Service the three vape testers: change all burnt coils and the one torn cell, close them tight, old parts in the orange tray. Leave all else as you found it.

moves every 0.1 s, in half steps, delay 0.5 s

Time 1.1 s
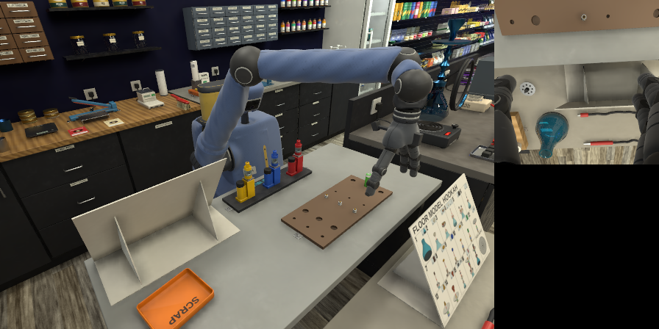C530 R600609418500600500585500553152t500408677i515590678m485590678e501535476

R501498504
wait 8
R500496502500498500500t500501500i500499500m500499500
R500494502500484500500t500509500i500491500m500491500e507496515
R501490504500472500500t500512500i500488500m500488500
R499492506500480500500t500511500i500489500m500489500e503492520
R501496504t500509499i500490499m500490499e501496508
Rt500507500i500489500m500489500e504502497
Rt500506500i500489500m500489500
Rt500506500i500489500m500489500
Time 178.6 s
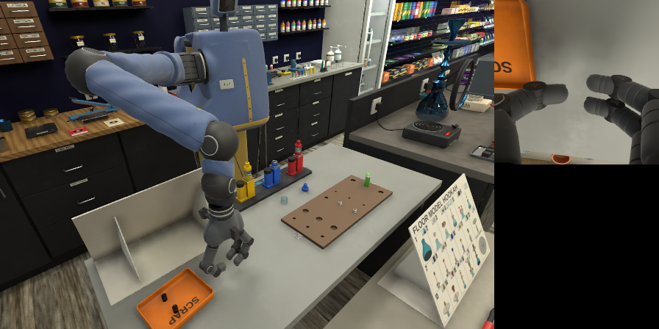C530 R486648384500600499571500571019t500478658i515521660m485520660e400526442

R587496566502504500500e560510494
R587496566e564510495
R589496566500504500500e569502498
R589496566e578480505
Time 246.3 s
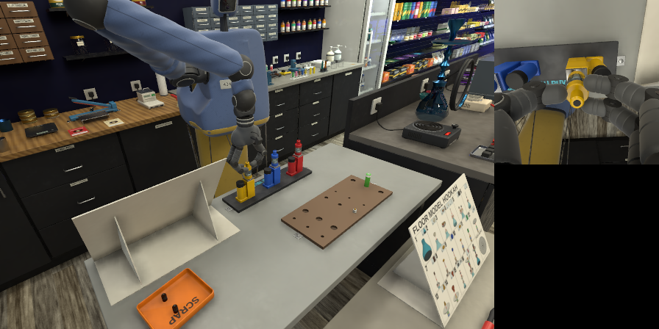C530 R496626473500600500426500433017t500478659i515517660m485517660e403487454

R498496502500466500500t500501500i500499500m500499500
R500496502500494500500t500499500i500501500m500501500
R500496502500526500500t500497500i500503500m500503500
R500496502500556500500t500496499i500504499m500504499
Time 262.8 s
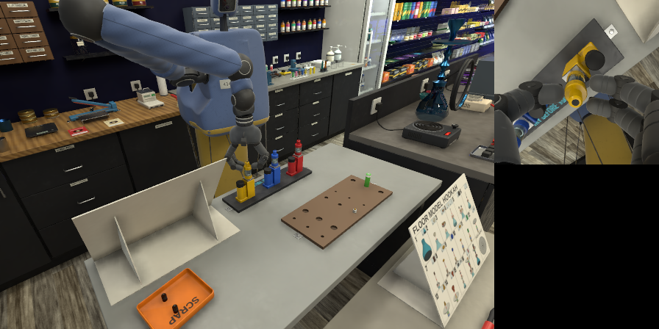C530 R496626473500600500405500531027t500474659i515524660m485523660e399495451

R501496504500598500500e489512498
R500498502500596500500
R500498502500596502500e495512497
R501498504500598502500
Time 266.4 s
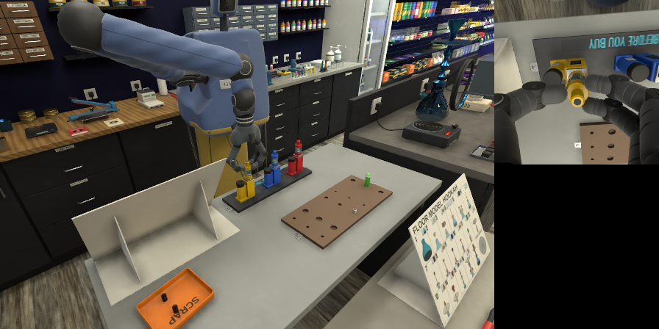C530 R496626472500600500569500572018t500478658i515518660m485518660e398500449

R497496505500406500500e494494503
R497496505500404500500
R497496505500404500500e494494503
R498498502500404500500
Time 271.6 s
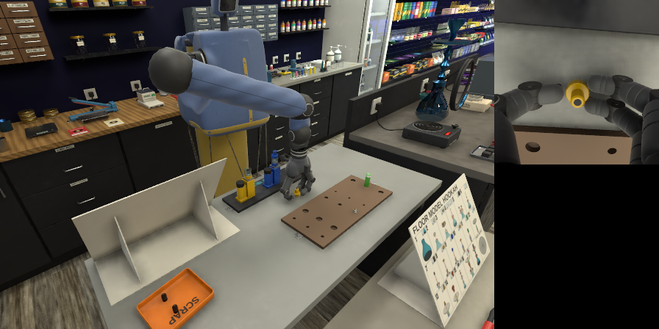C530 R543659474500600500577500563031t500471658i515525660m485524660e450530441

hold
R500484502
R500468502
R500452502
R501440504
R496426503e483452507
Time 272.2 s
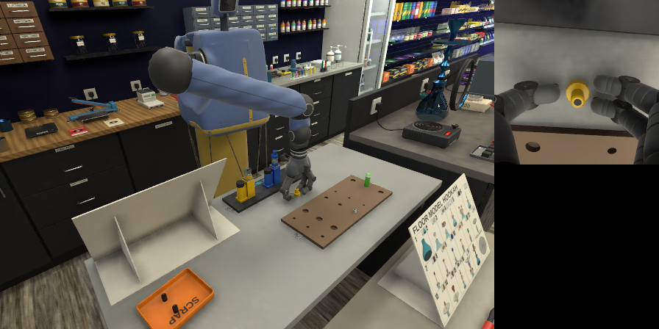C530 R543659474500600500577500563037t500469658i515528660m485528660e450530441

R490416502e477440510
R478418502e468418516
R462428503e456420516
R441442500e437446509
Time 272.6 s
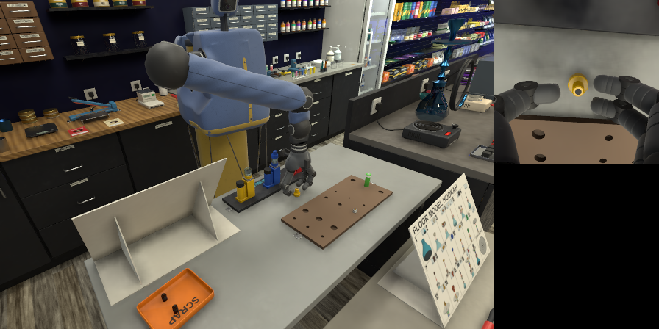C530 R543648474500600500577500563037t500469658i515528660m485528660e448524442

R427456499e421470504
R411464499e405480502
R403468501e397488504
R400470499e392490507
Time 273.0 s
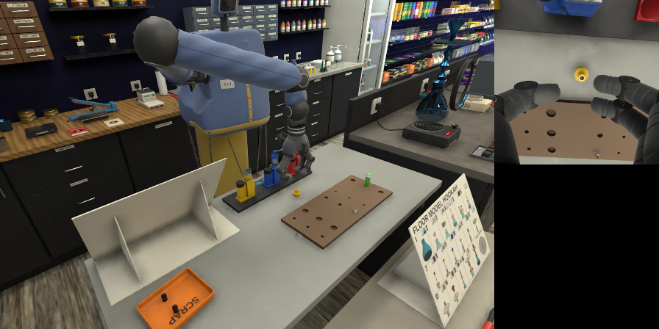C530 R537632473501600500577500563037t500469658i515528660m485528660e441508445

R403472501500502502500e394492510
R413478501e405496513
R425488501e419504512
R447502501e444510506
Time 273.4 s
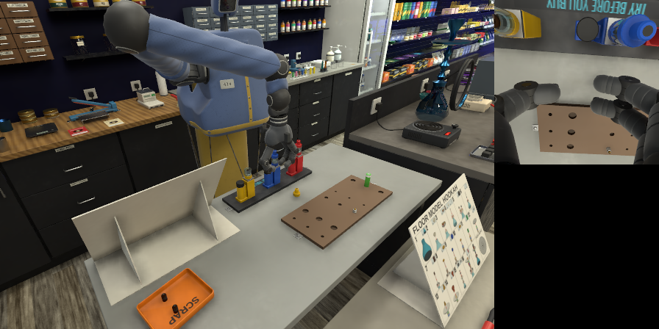C530 R520626473501600500577499563037t500469658i515528660m485528660e421502446

R470512501
R490510500
R498504502
hold
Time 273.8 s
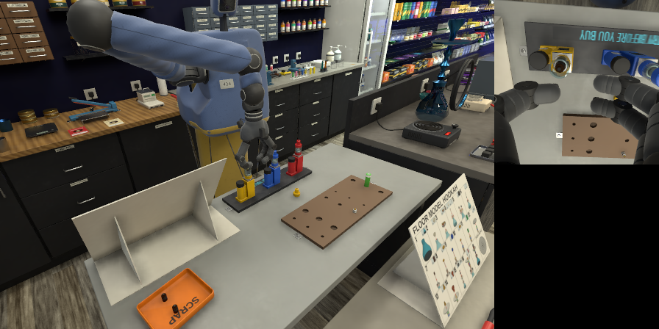C530 R500621472501600500578499563037t500469658i515528660m485528660e400501449

hold
R501514504t500505500i500496500m500496500
R501530506t500503500i500499500m500499500
R501532504t500503500i500499500m500499500
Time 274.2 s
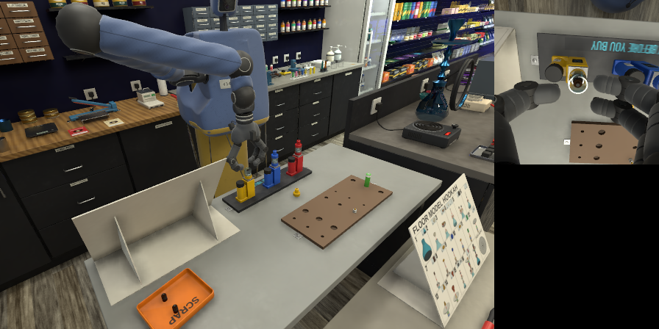C530 R496624472500600500578500563037t500469658i515528660m485528660e397502449

R500520502t500499500
R499508504t500501500i500499500m500499500
hold
Rt500501500i500500501m500499500
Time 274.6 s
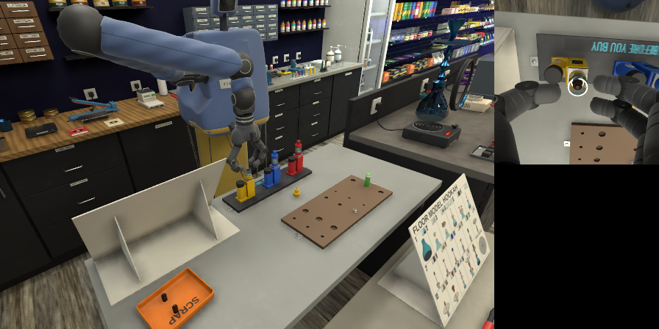C530 R496627473500600500578500563032t500472658i515526660m485526660e398504448

Rt500501500i500499500m500499500
R502498502t500504500i500495500m500496500
Ri500495500
Rt500504500i500495500m500496500
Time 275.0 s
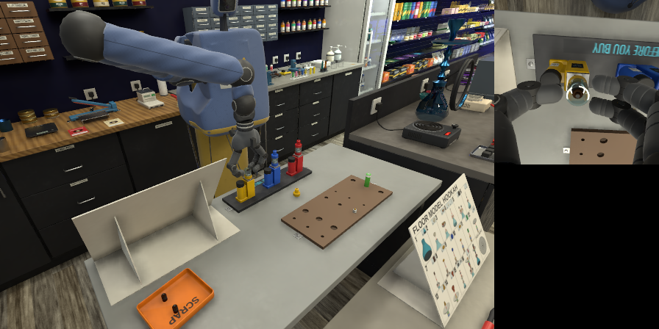C530 R496630473500600500578500563031t500473658i515526660m485526660e398507447

Rt500503500i500495500m500496500
Ri500495500m500496500
Rt500497500i500495500m500496500
Rt500497500i500499500m500496500
Rt500501499m500501500
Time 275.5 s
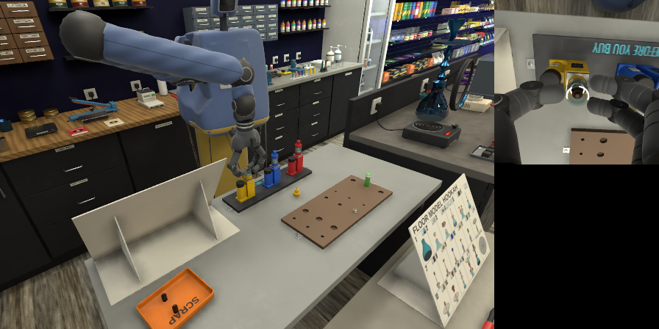C530 R496630473500600500578500563024t500476658i515522660m485523660e398507447

Ri500500499m500501500
Rt500504499i500499499m500500499
Ri500498499m500498499
hold
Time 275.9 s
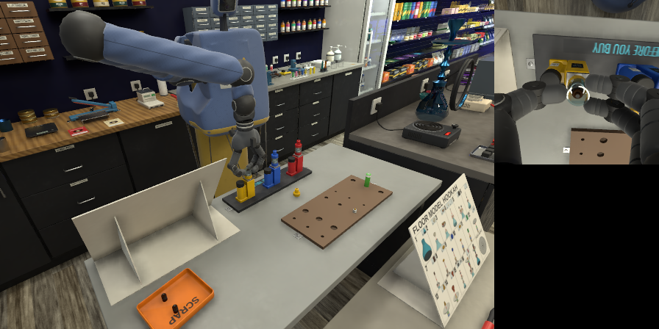C530 R496630473500600500578500563020t500475659i515517660m485518660e398507447

hold
R501484504
R501470504
R502456502e488474512
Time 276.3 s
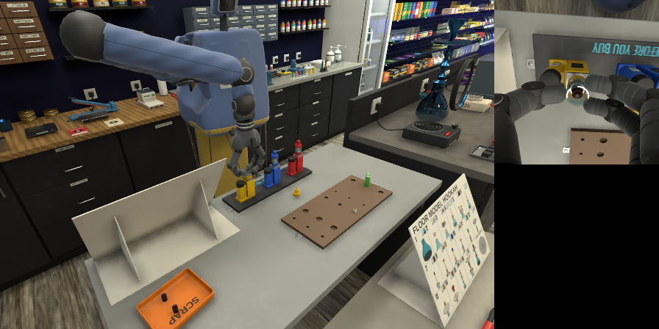C530 R496630473500600500578500563019t500477658i515518660m485519660e398507447

R504454501
R517466493
R531484480
R551502465
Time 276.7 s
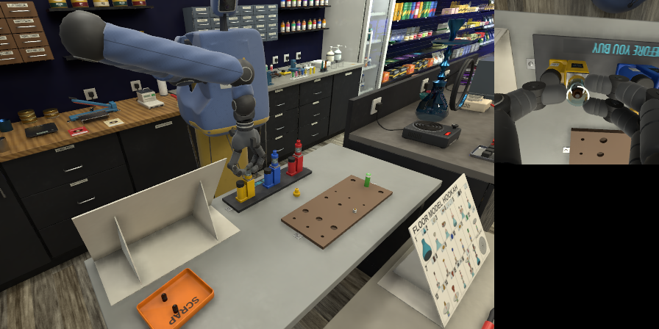C530 R496627473500600500578500563018t500478658i515518660m485519659e397505448

R565516454500498500500e553510487
R575522450e565512487
R574524448e565518487
R560532459
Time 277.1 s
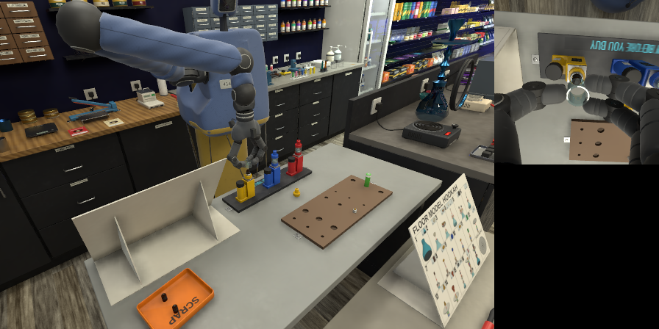C530 R498621471500600500578500563018t500478658i515518660m485519659e399501449

R542546470
R522566486
R508584497e519556482
R500592502e520556484
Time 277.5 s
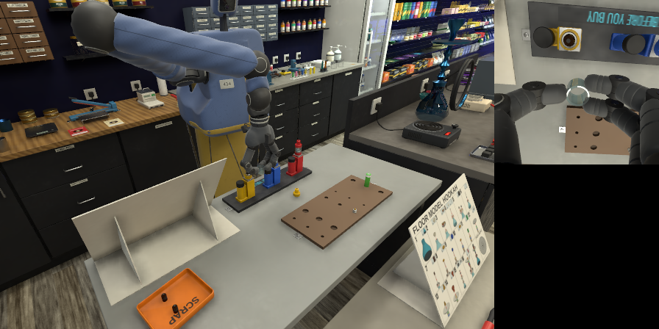C530 R512624461500600501577500563018t500478658i515518660m485519659e413503446

R501586504
R499570504
R499552504
R499532504
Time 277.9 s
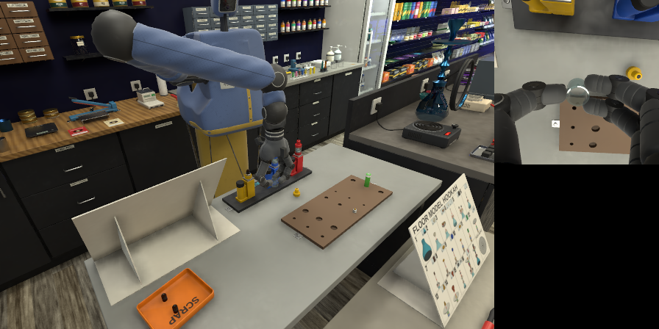C530 R520637455500600501578500563018t500478658i515518660m485519659e421512443

R500516502t500501500m500499500
R501506504i500499500
R501500504t500499500i500501500m500501500
Rt500498500i500502500m500502500
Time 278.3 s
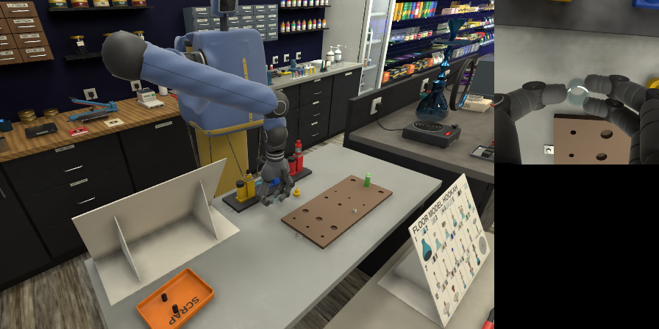C530 R520654455500600501577500563018t500478658i515518660m485519659e424522440

R500498502t500496500i500504500m500504500
Rt500495500i500505500m500505500
Rt500494500i500509500m500508500
Rt500496500
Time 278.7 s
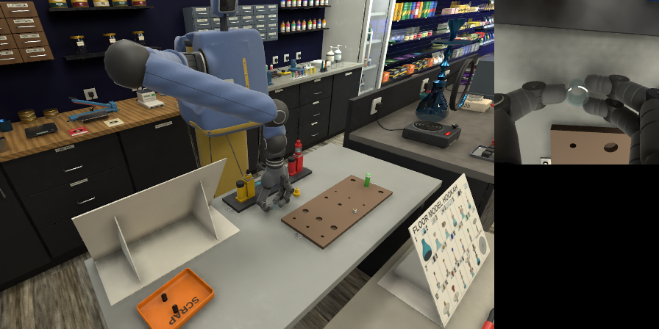C530 R520658455500600500577500563019t500477658i515518660m485519660e424524440

hold
hold
hold
hold
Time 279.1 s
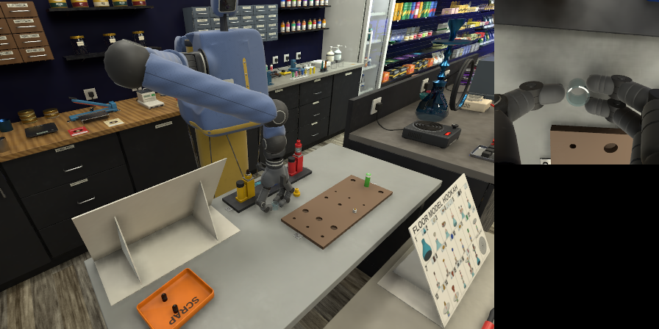C530 R520658455500600500577500563027t500473659i515522660m485523660e424524440

hold
hold
R500486502
R500472502t500507500i500496500m500496500
R499460504i500495500m500495500e493474505
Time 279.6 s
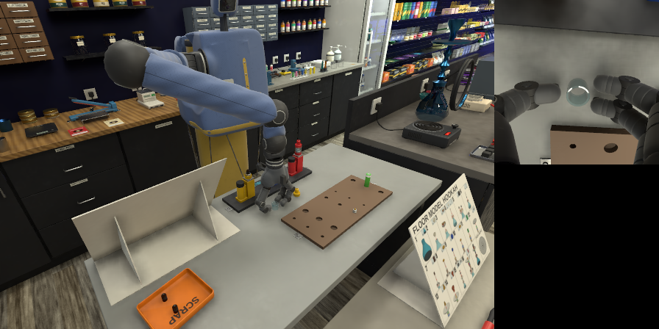C530 R520658455500600500577500563036t500470659i515529660m485528660e424524440

R493452509i500495500
R481440518t500503500i500495500m500495500
R464434529i500496500
R456428536t500497500i500499500m500500501
R448428540t500501498i500497499m500498499e444456518
R448426542t500501500i500499500m500499500e445452522
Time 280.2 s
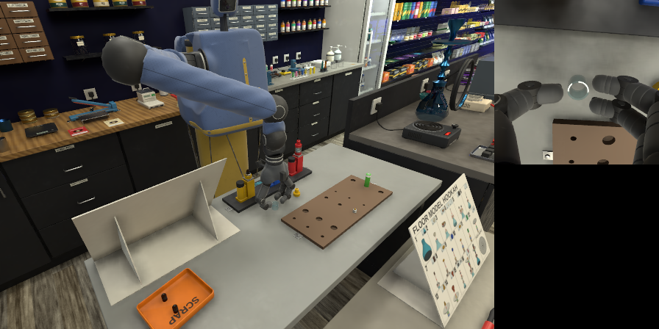C530 R519652455500600500577500563027t500476659i515525660m485525660e422518441

R450428541t500504499i500497499m500497499
R456440536t500507497i500494498m500493498
R463454531t500500501i500500501m500500501
R474478523i500502501
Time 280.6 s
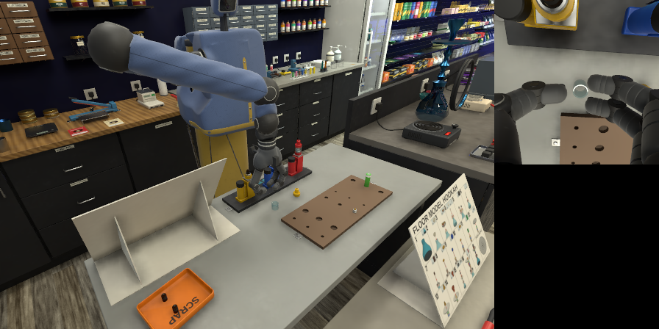C530 R511638461501600500577500563023t500476659i515521660m485522660e411510444

R482494515
R492502510
R499500504
hold
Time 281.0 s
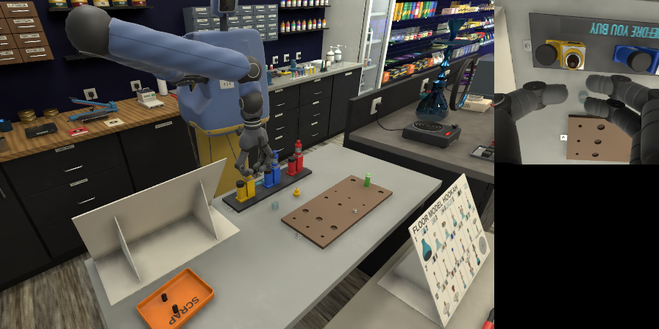C530 R501625469501600499577500563014t500481656i515517659m485518659e399502448

hold
R502514502
R502532502
R503532504498502502500e508516490
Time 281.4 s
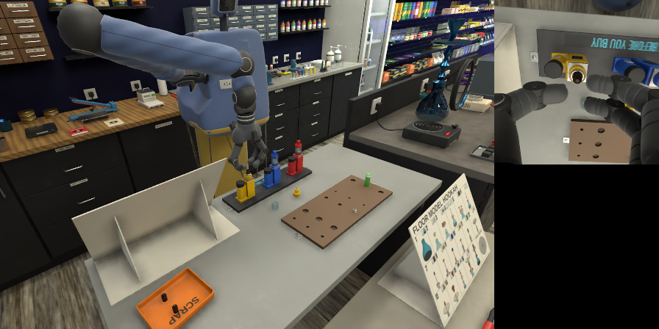C530 R497624471500600500577500563020t500478659i515520660m485520660e398502449

R503520504
R501506504500500500500
R501500504
hold
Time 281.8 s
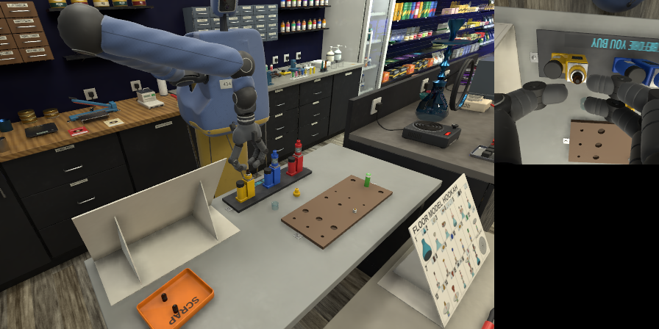C530 R497626471500600500577500563020t500478659i515520660m485520660e399505448

Rt500505500i500496500m500495500
Rt500506500i500495500
Ri500495500m500494500
Rt500504500i500495500m500494500
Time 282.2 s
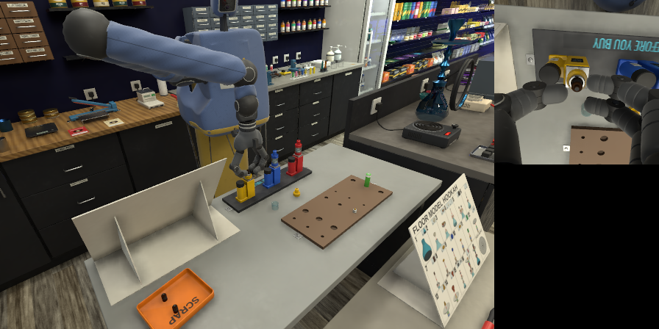C530 R497630471500600500578500563020t500478659i515520660m485520660e400506447

Rt500503500i500495500m500495500
Rt500503500i500495500m500494500
Rt500498500i500500499m500494500
Rt500500499i500499499m500499499
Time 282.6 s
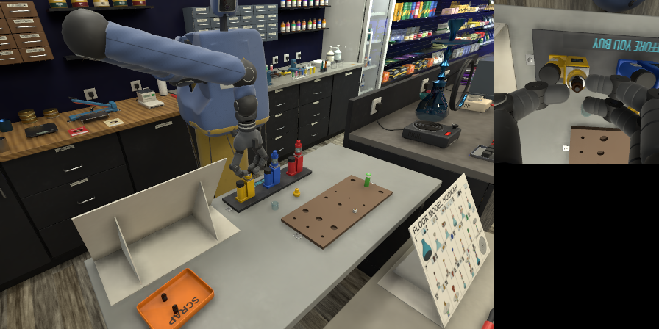C530 R498630471500600500578500563010t500483659i515516660m485516660e400506447

Rt500501498i500498499
Rt500503499m500501499
Rt500503499
hold
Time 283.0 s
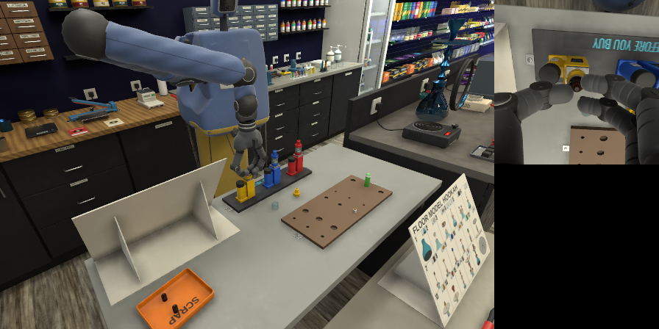C530 R498630471500600500578500563004t500485659i515513661m485509661e400506447

Ri500497499
R501494504
R501482504
R502470500
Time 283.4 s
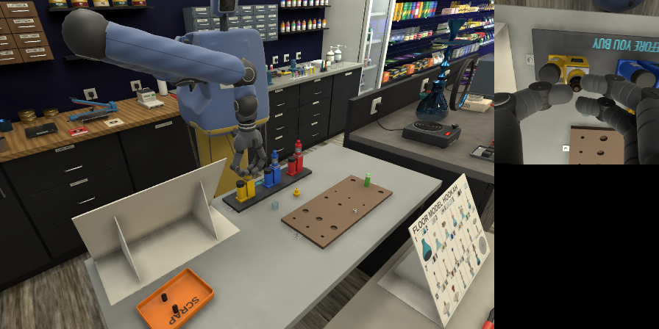C530 R498630471500600500578500563004t500485658i515513660m485510660e400506447

R510470490
R520476474
R534486451e518494499
R547496433500498500500e532500494
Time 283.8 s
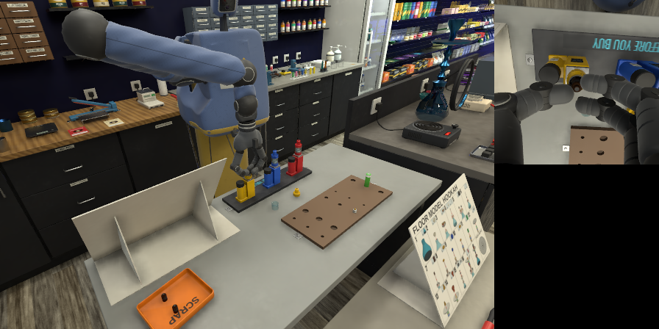C530 R497629471500600500578500563004t500485659i515513660m485510660e400505447

R557504419e543508490
R560508412498498500500e549512489
R560510412e549514489
R556508415498498498500e549514491
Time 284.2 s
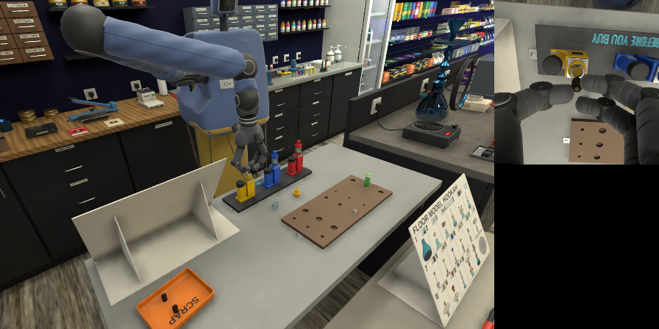C530 R502624465500600500578500563004t500485659i515513660m485510660e401502448

R542508417498498498500
R531508420498496498500
R517510422
R503508424e513512496
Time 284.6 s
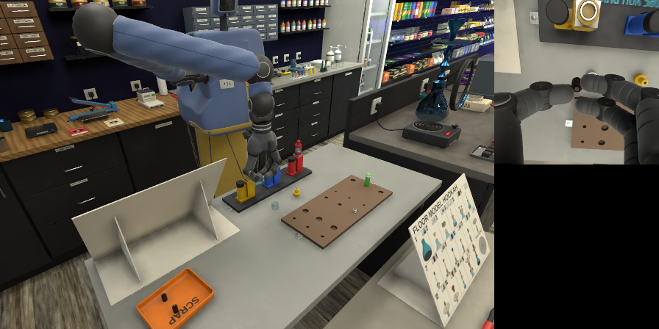C530 R512626449499600501577500564004t500485659i515513660m485510660e412504446

R487508427496498499500e504508497
R475508427
R459508430498496500500
R446508434
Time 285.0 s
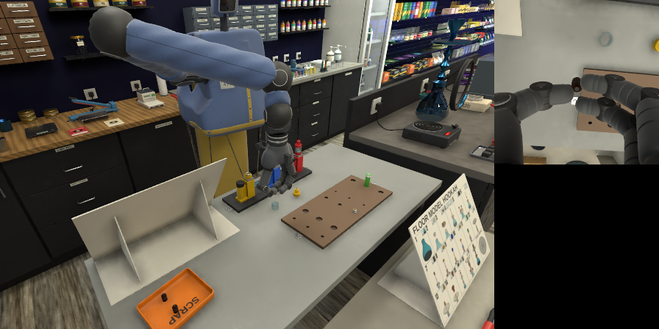C530 R521628428499600501575500566004t500485659i515513660m485510660e420507444

R432508439498498500500e459512499
R423508440498498498500e452506502
R416508440498496500500
R412508438498496500500
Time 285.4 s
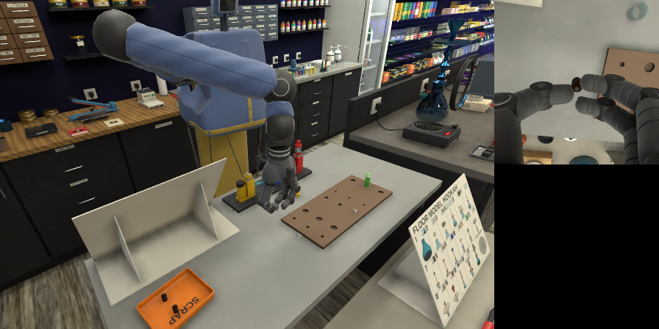C530 R517630414500600500575500567004t500485659i515513660m485510660e418508444

R412506438498496500500
R412508440e458512503
R410508441500498500500e464508504
R412506438498496500500
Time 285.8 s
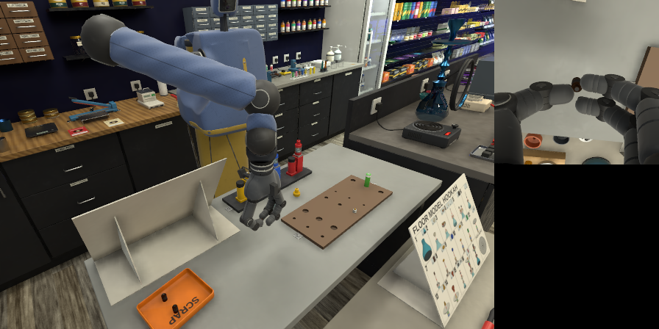C530 R502633400500600500573500568004t500485659i515513660m485510660e408509445

R410506439
R410508439498498502500e465540498
R410510439e473546495
R412510440500498500500e479532498
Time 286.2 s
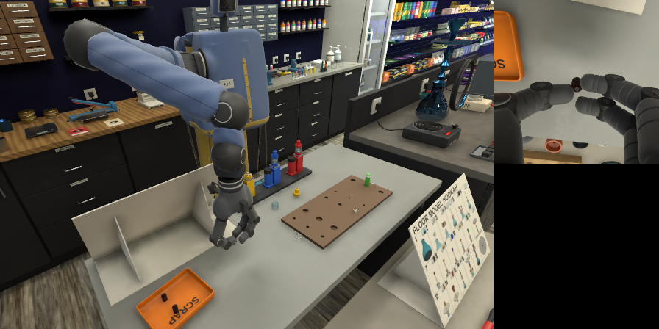C530 R483635386500600500571500570004t500485659i515513660m485510660e397511446

R426510448
R440512458
R461520474
R482524491498498502500
